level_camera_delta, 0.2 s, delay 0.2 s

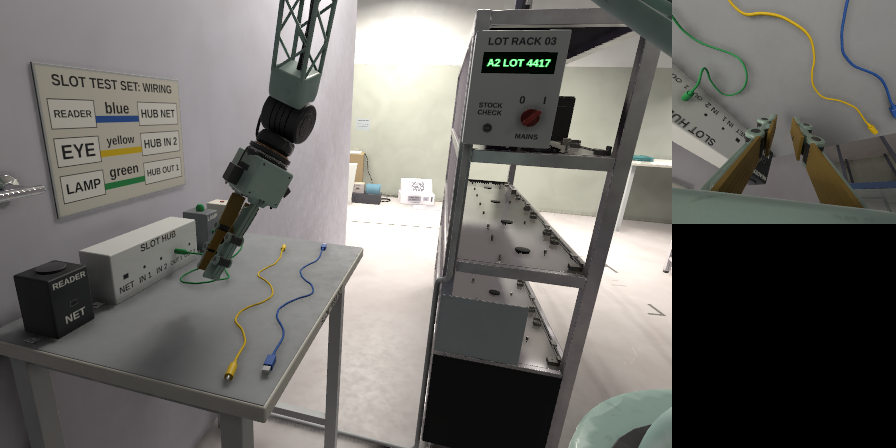R -242 316 736, -44 87 -20, 56 9 -82, 29. Base. Camera 418, 1 29 96, 100 -4 0

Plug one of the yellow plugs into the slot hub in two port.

R539503435496462497500 B500500500
